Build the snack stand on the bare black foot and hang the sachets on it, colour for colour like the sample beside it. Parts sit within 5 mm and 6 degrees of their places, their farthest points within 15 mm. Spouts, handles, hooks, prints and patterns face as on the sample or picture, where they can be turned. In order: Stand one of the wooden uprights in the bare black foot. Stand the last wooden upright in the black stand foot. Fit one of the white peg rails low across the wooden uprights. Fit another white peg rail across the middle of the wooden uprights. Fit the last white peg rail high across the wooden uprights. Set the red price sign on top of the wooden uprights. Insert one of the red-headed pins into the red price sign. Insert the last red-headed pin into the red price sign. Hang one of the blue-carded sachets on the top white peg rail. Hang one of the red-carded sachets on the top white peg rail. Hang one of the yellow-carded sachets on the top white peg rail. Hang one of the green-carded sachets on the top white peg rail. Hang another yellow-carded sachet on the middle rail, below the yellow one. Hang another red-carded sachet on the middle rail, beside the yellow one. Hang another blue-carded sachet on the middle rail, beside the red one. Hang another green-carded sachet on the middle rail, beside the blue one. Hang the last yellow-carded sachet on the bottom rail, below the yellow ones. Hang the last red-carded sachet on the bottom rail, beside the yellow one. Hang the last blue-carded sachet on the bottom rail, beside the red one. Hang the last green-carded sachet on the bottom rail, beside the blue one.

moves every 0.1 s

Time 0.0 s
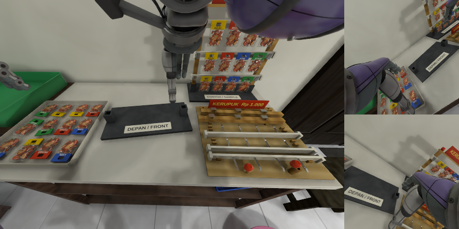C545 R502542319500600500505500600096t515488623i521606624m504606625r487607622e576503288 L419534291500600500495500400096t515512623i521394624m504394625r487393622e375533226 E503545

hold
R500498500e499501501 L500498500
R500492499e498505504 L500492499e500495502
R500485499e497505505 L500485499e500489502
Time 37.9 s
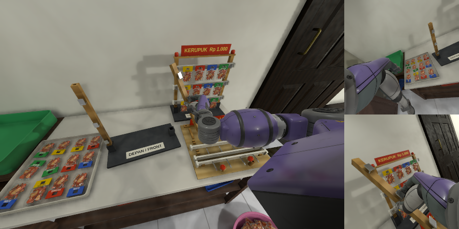C540 R517577367448538577571469564014t516532624i520561626m504559625r488557622e597560304 L395536238500600500554500416096t515512623i521394624m504394625r487393622e397535160 E468540

R460478494515518524500e432579503
R462489495514517523500e425575489
R465501494512516521500e426564479
R477510496508510513500e449541477
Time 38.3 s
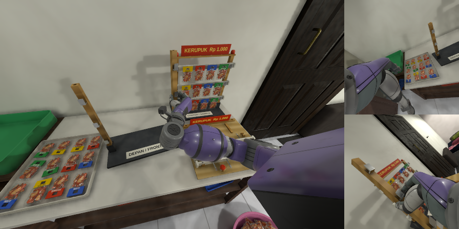C540 R502570365462505592592487538014t516532624i520561626m504559625r488557622e567590302 L395536238500600500554500416096t515512623i521394624m504394625r487393622e397535160 E468540

R489514498504504505500e476523480
R498510499
R500504499500500501500
hold
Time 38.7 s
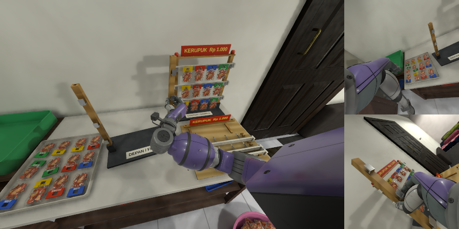C540 R499574365466500594594490534014t516532624i520561626m504559625r488557622e561596296 L395536238500600500554500416096t515512623i521394624m504394625r487393622e397535160 E468540

hold
R500500501
R502501502
R504502502e503502496
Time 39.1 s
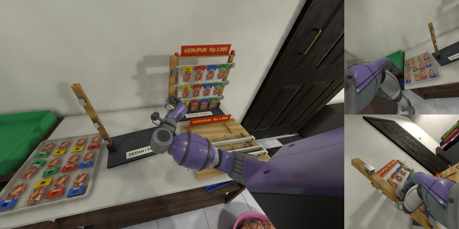C540 R500574365466500594594491534014t516532624i520561626m504559625r488557622e561596296 L395536238500600500554500416096t515512623i521394624m504394625r487393622e397535160 E468540

R505503502e503504494
R505502502e502504495
R504502502e502503496
R504503502t498527489i501482493r500497499e502502496
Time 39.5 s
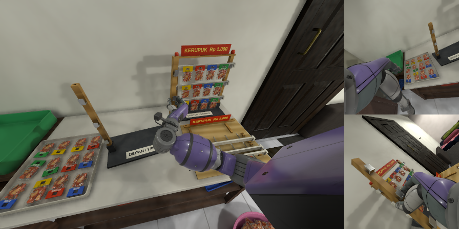C540 R501575366466500594593491534014t516532624i520561626m504559625r488557622e562598294 L395536238500600500554500416096t515512623i521394624m504394625r487393622e397535160 E468540

R503504502e502502495
R502505501e500503494
R501506500i499485494r500495498e499504494
R500505500e499503496
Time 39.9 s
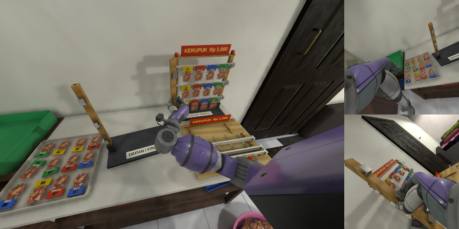C540 R503577367466500594594491534014t514531624i523560625m504560625r487559622e563599292 L395536238500600500554500416096t515512623i521394624m504394625r487393622e397535160 E468540

R499500500e500499501
Re500499502
hold
hold
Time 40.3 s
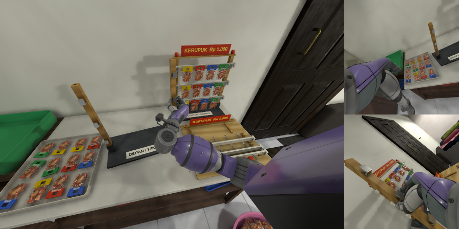C540 R502577367466500594593491534014t514531624i523560625m504560625r487559622e563599292 L395536238500600500554500416096t515512623i521394624m504394625r487393622e397535160 E468540

hold
R500500500
Rt501528489
R500497500
R500495500
hold
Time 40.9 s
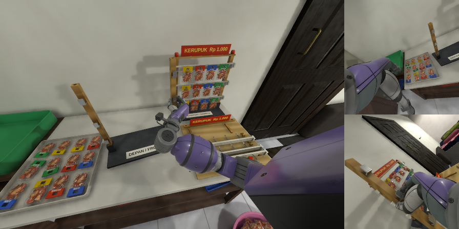C540 R502576366466500594593491534014t515531624i523560625m504560625r487558622e563599292 L395536238500600500554500416096t515512623i521394624m504394625r487393622e397535160 E468540

hold
R499499499
R494499496499501501500
R490498494499503501500e482507495
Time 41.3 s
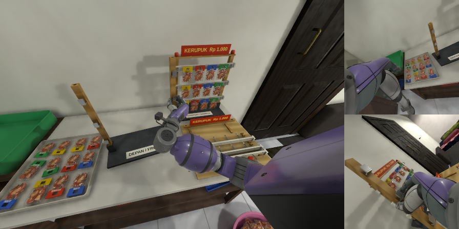C540 R501575366466501594594491534014t515531624i523560625m504560625r487558622e561599292 L395536238500600500554500416096t515512623i521394624m504394625r487393622e397535160 E468540

R492498495499502501500e485506494
hold
hold
hold
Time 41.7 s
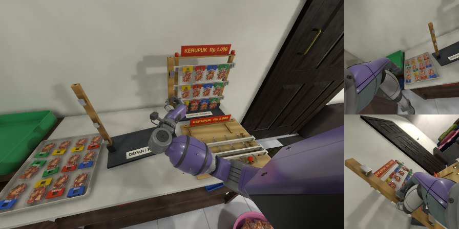C540 R499575365468501595594493532014t515531624i523560625m504560625r487558622e557601291 L395536238500600500554500416096t515512623i521394624m504394625r487393622e397535160 E468540

hold
hold
R500501500
R501503501
R501505501t502528489i498485494r501494498
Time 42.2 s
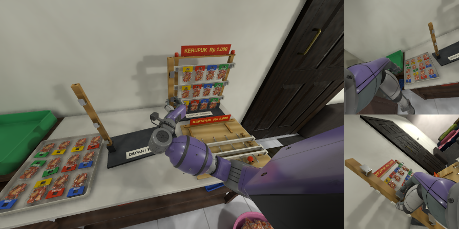C540 R500576365468501595594493532014t515531624i523560625m504560625r487558622e557601290 L395536238500600500554500416096t515512623i521394624m504394625r487393622e397535160 E468540

R501506501
R501506500
hold
R500500500
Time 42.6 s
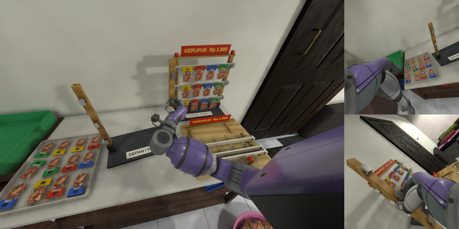C540 R500577365468500595594492532014t516531624i522561625m504559625r487558622e558601290 L395536238500600500554500416096t515512623i521394624m504394625r487393622e397535160 E468540

hold
hold
hold
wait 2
R500498500
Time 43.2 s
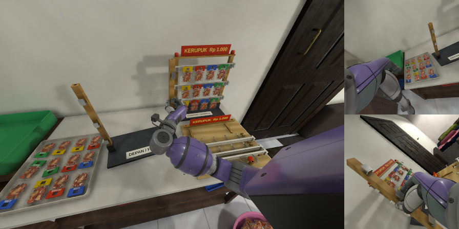C540 R500577365468501595594492532014t515531624i522561625m504559625r487558622e558601290 L395536238500600500554500416096t515512623i521394624m504394625r487393622e397535160 E468540

R500495500
hold
hold
hold
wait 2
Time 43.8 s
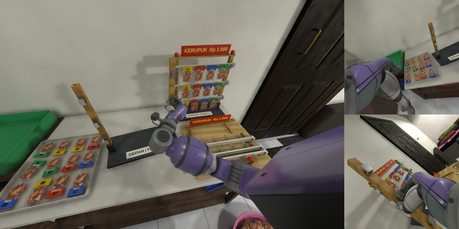C540 R500576365468501595594493532014t515531624i522561625m504559625r487558622e558601290 L395536238500600500554500416096t515512623i521394624m504394625r487393622e397535160 E468540

R502501501
R504501502
R505502503
R503504502
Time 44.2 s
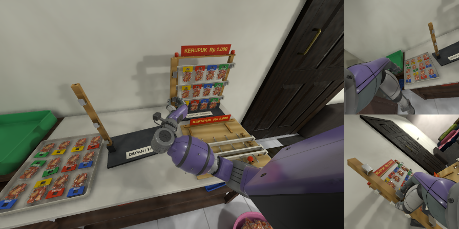C540 R501576366468501595594492532014t515531624i522561625m504559625r487558622e559601290 L395536238500600500554500416096t515512623i521394624m504394625r487393622e397535160 E468540

R501505500
R500504499
hold
R500501500
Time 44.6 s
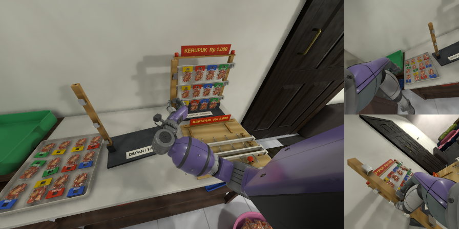C540 R502578366468501595594493532014t515531624i522561625m504559625r487558622e559601289 L395536238500600500554500416096t515512623i521394624m504394625r487393622e397535160 E468540

hold
hold
R497504499501500499500
R494509497502500498500
R494514497501500498500
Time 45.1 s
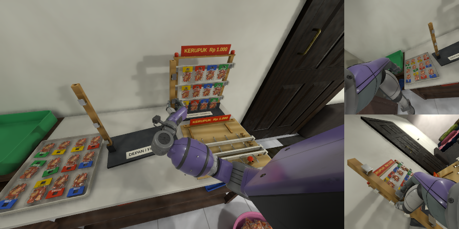C540 R500579365468499595594491532014t516531624i522561625m504559625r487558622e559601289 L395536238500600500554500416096t515512623i521394624m504394625r487393622e397535160 E468540

R496517499500499498500
R498520500
R500520500499500499500t496528488r501494497
R500520500e501501498
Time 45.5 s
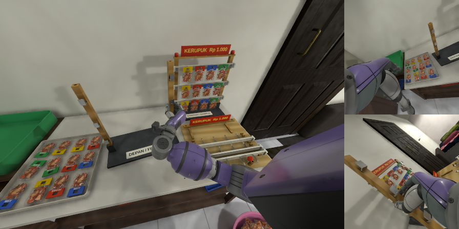C540 R500584365467498595594489532014t519531624i522561625m504559625r487558622e559602287 L395536238500600500554500416096t515512623i521394624m504394625r487393622e397535160 E468540

R499520500
R500517501t495527489i498484494r501495498
R500515500
hold
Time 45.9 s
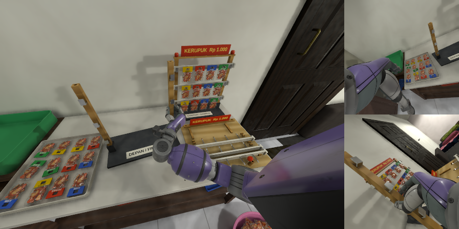C540 R500588365468498595594488532014t519532624i521561625m504560625r487558622e559603287 L395536238500600500554500416096t515512623i521394624m504394625r487393622e397535160 E468540

R499508500t494527489
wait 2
R500504500499500500500t493527489
R500501500
R500499500500500500500
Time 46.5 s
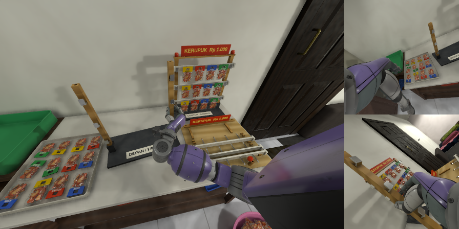C540 R500588365468499595594488532014t518531624i521561625m504560625r487558622e559603287 L395536238500600500554500416096t515512623i521394624m504394625r487393622e397535160 E468540

R500497500
hold
hold
hold
hold
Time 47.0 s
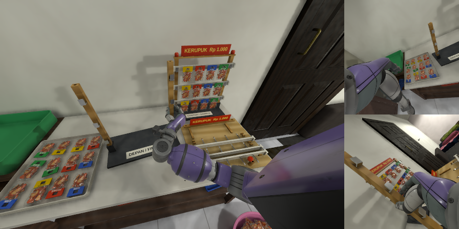C540 R500588365468498595594489532014t515531624i520561625m504559625r487558622e559603287 L395536238500600500554500416096t515512623i521394624m504394625r487393622e397535160 E468540

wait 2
R500500500501500501500
R500502500
R500504500
R500506500t495527488i500485494
